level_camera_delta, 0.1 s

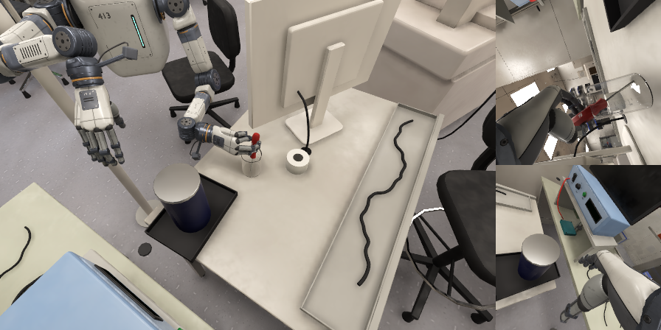R -326 470 414, 0 100 0, 20 0 -98, 96, tips 15 -12 123, 21 106 124, 4 106 125, -13 107 122, -28 104 102. L 3 651 559, 88 28 38, -44 21 87, 26, tips 14 -27 124, 24 -68 125, 6 -68 125, -10 -43 56, -22 -42 51. Camera 779, -2 81 58, 100 3 0

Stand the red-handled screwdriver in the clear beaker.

R500500500 L500500500500500500510t500506500i500497500m500496500r500501505l500501504
